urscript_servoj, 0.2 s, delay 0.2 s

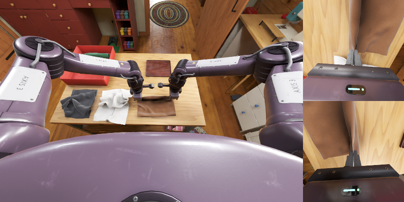R joints 86 28 -120 90 -54 -10 62, 476 -137 65, 12 0 -99, 99 0 12, 3. L joints 87 19 -122 88 -54 -8 69, 469 83 64, 12 0 -99, -99 -1 -12, 3. Torso joints 824. Base. Head 0 63. Camera 98 0 718, 46 0 -89, 0 -100 0
servoj([1.4969, 0.4862, -2.1031, 1.5699, -0.9505, -0.1668, 1.0773]) # right
rq_move(249) # right
servoj([1.5102, 0.3304, -2.1270, 1.5340, -0.9486, -0.1407, 1.2111]) # left
rq_move(249) # left
set_torso([0.824])
set_base([0.000, 0.000, 0.0000])
set_head([-0.0006, 1.0995])

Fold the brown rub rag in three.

servoj([1.4853, 0.5479, -2.1184, 1.7176, -0.9255, -0.2965, 1.1303]) # right
rq_move(247) # right
servoj([1.5087, 0.3557, -2.1501, 1.6617, -0.9257, -0.2604, 1.2864]) # left
rq_move(247) # left
set_head([0.0004, 1.0993])
